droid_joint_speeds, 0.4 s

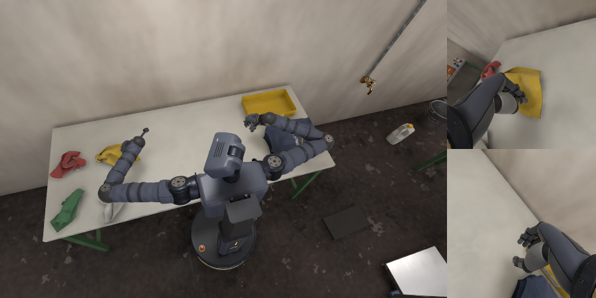R joints 82 81 -73 138 73 -67 40, 418 -250 1003, 0 0 -100, 94 35 0, 30, tips 15 24 124, 21 69 126, 4 70 125, -12 70 122, -28 72 109. L joints 64 77 -75 108 42 -80 90, 507 476 882, 1 2 -100, -61 -79 -2, 0, tips 13 -58 116, 20 -47 123, 3 -52 123, -12 -50 122, -28 -53 110. Torso joints 661. Base. Camera -318 183 2170, 47 -18 -87, -27 -96 5

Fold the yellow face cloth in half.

[0.00, 0.00, 0.00, 0.00, 0.00, 0.00, 0.00, 0.68, 0.000, 0.000, 0.000, 0.000, 0.000, 0.000, 0.000, 0.000, 0.000, 0.000, 0.000, 0.000, 0.000, 0.000, 0.000, -0.03, -0.04, -0.01, -0.04, -0.04, 0.00, 0.07, 1.00, -0.007, 0.079, 0.034, 0.005, -0.052, 0.017, -0.002, -0.036, 0.010, 0.000, -0.031, 0.000, -0.001, -0.025, 0.000, 0.000, 0.000, 0.000, 0.000]
